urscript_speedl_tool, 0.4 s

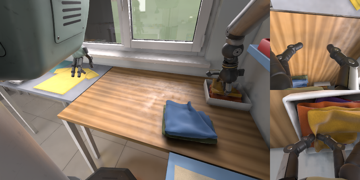R 468 416 533, 22 98 -4, 34 -4 94, 0, tips 0 -8 144, 23 104 128, 0 9 145, -23 103 129. L -314 323 710, 12 99 4, 34 -8 94, 58, tips 0 39 145, 23 -103 129, 0 -37 147, -23 -103 129. Base. Camera 482, -3 58 82, 100 5 0

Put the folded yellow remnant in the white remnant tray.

speedl(in_tool([0.000, 0.000, 0.000, 0.00, 0.00, 0.00]), a=5) # right
rq_move(223) # right
set_thumb([0.000, -0.033, 0.009]) # right
set_index([0.000, 0.000, 0.000]) # right
set_middle([0.000, 0.041, 0.012]) # right
set_ring([0.000, 0.000, 0.000]) # right
speedl(in_tool([0.000, 0.000, 0.000, 0.00, 0.00, 0.00]), a=5) # left
rq_move(137) # left
set_thumb([0.000, 0.000, 0.000]) # left
set_index([0.000, 0.000, 0.000]) # left
set_middle([0.000, 0.000, 0.000]) # left
set_ring([0.000, 0.000, 0.000]) # left
set_base([0.000, 0.000, 0.000])
